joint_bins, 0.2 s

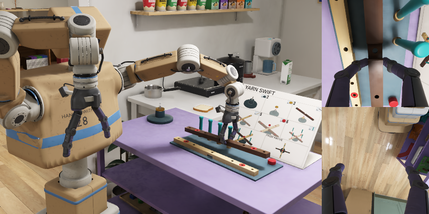R joints 158 21 -137 90 -80 59 48, 373 -288 326, 0 0 -100, 0 100 0, 126, tips 0 -74 146, 0 74 147. L joints 117 11 130 72 52 40 78, 426 513 70, -7 3 -100, 25 97 1, 23, tips 0 21 145, 0 -19 145. Torso joints 432. Base. Camera 1021 -933 705, -52 80 -30, 83 55 1

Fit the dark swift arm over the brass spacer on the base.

128 128 128 128 128 128 128 255 128 128 128 128 128 128 128 128 128 128 128 128 128 18 128 128 128 128 128 128 128 128 128 128
